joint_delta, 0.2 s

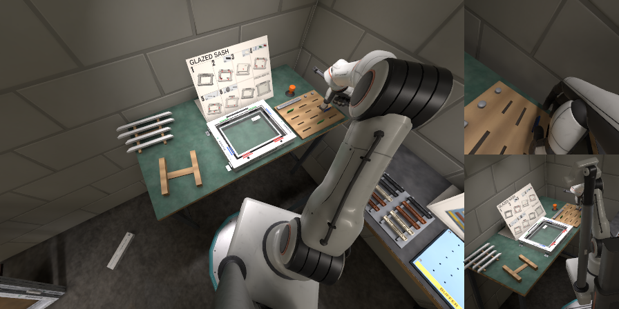R joints 2 36 89 -60 37 69, 788 -101 48, 5 -3 -100, 74 -67 6, 25, tips 24 34 154, 24 99 157, 9 62 106, -14 57 94, -30 55 85. Torso joints 470. Base. Camera 4 177 698, 46 15 -87, 32 -95 0

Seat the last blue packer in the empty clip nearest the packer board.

R499515502480493531500t500500500i500501499m500500500r500500500l500500500 B500500500
